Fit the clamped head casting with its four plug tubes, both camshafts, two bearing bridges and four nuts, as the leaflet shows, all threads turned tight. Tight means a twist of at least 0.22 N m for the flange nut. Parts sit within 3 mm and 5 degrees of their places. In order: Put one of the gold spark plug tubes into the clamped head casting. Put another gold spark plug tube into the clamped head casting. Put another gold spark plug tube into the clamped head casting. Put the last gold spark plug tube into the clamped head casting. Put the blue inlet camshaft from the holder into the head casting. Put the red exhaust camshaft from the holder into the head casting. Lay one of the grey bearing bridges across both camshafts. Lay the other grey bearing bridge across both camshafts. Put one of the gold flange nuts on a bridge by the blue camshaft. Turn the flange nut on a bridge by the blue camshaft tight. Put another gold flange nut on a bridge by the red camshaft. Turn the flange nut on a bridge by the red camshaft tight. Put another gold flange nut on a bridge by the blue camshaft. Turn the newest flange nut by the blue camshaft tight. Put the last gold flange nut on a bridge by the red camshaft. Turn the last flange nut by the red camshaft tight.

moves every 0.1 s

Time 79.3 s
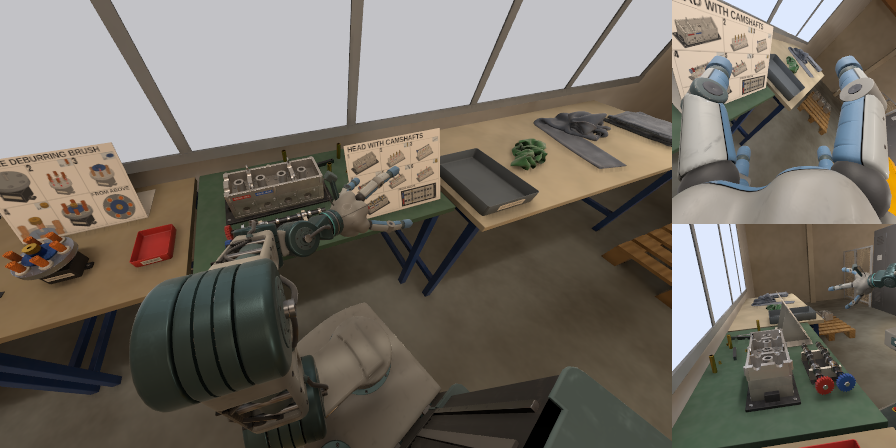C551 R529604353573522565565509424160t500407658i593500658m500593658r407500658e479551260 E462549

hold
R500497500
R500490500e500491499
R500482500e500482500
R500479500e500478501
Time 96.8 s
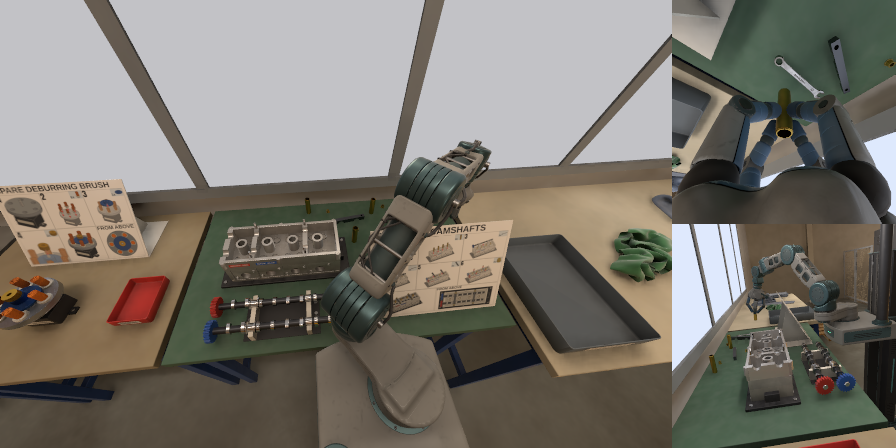C550 R602647393518595526493475597017t500482657i519500657m500518656r482500657e542567323 E494549

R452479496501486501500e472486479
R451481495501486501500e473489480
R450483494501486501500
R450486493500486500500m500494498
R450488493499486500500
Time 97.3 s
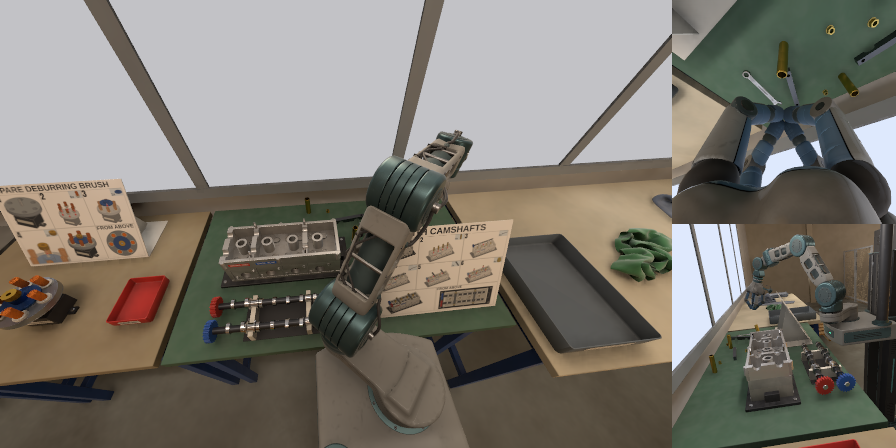C550 R573635390509594532466473590005t500487654i511500654m500512654r489500654e527560312 E494549

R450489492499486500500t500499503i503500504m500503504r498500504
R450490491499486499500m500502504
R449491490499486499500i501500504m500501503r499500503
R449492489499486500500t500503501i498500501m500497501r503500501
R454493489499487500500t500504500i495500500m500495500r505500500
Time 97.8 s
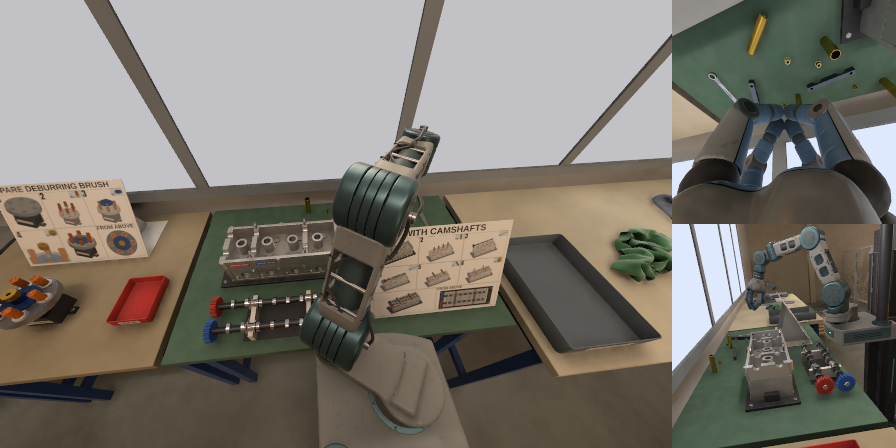C550 R545630385502595532443474578008t500487657i513500658m500514658r488500658e514555300 E494549

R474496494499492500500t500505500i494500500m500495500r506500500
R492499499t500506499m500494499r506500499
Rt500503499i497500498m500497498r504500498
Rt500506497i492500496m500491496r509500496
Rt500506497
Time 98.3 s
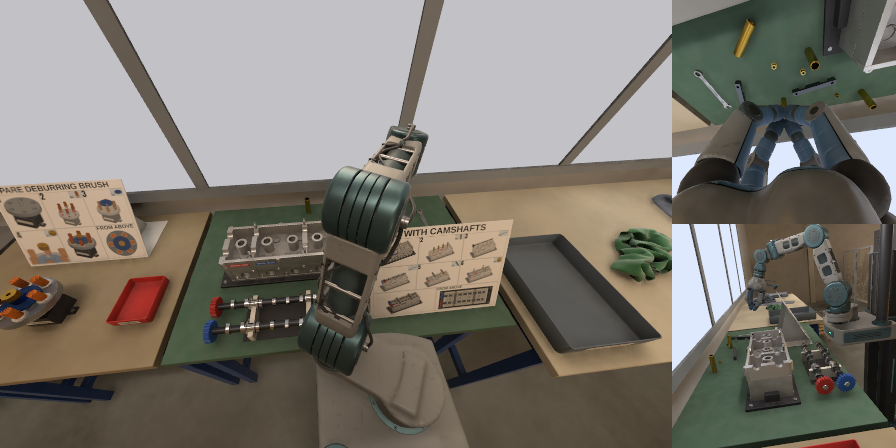C550 R538629383500595532438475574004t500489659i511500659m500512659r489500659e511554297 E494549

R502501500499497499500t500504498i494500497m500494497r507500497
R505504500497492497500t500493500i506500499m500506499r494500499
R511509500494484495500t500482500i521500500m500520500r479500499
R520516500492475493500t500478499i526500499m500525499r475500498
R529523500491470492500t500480499r478500499
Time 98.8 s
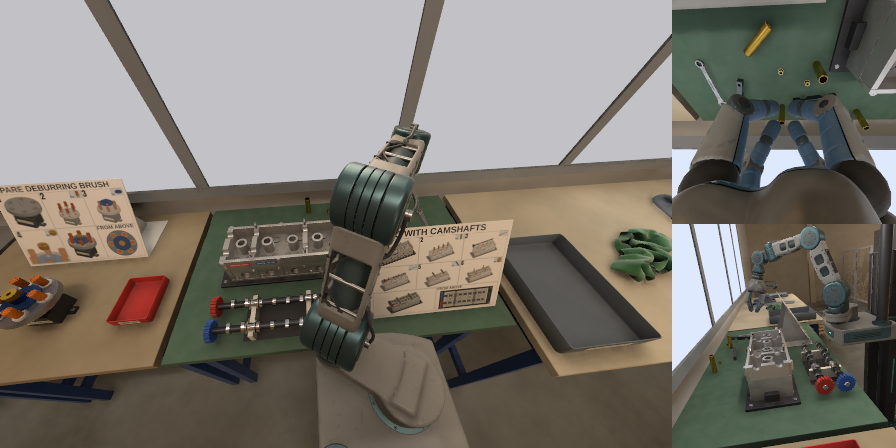C550 R543633383500597524420486559032t500474658i526500658m500526658r475500658e515556303 E494549

R534527500490469493500
R535529500490470494500
R536530501489472496500
R531529501488475497500
R524527501489481499500
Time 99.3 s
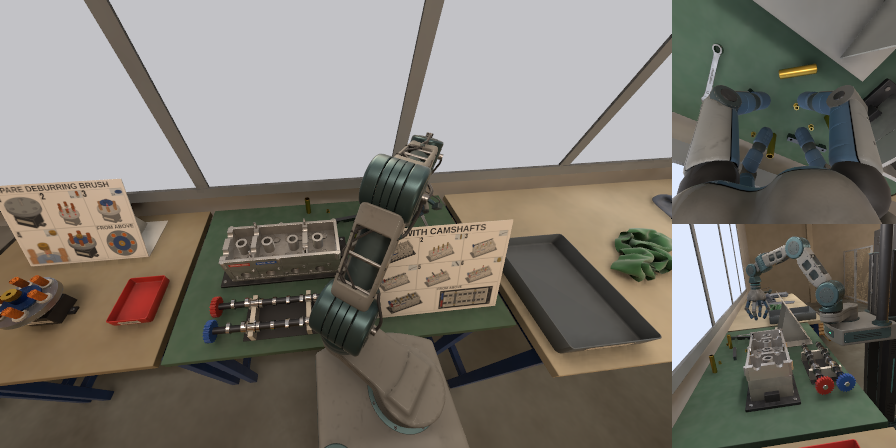C550 R560647383501600506401500514055t500463657i537500657m500537658r463500658e527563320 E494549

R516523500491487500500
R511519500493491500500
R507516500495494500500
R503512500
R501507500499499499500e499505503
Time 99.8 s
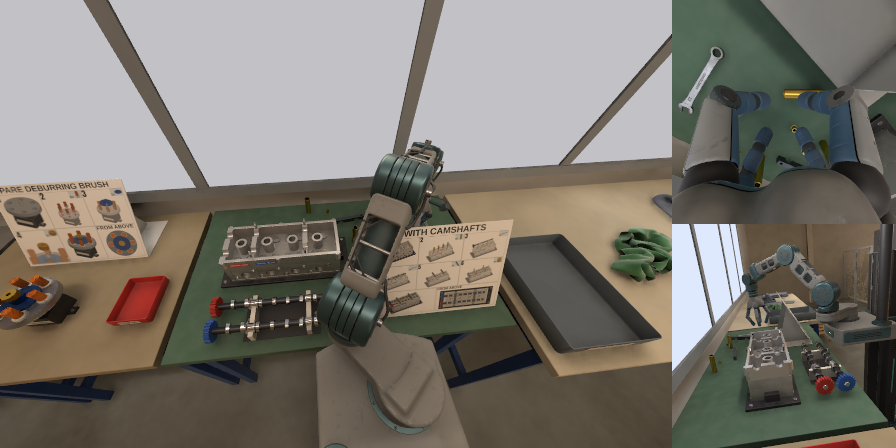C550 R567658383500600492400500494055t500463657i537500657m500537658r463500658e532569329 E494549

Re498506502
R500500500500500500500
hold
R500500500
R499505500
